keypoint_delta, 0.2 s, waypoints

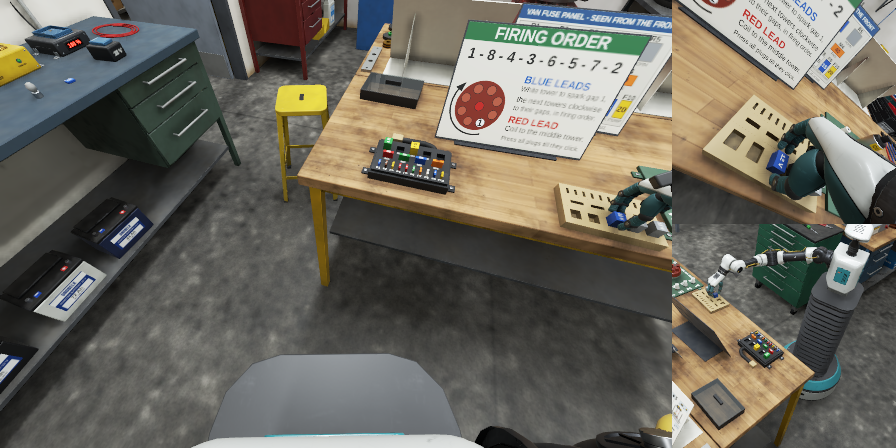R 665 485 371, 0 100 0, 35 0 94, 38, tips 15 20 125, 23 73 125, 6 73 126, -10 40 66, -21 39 59. Base. Camera 531, 0 81 59, 100 0 0

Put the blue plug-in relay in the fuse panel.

R500500500504500510496500490t500506500i500496501m500494500r500500500l500500499 B500500500
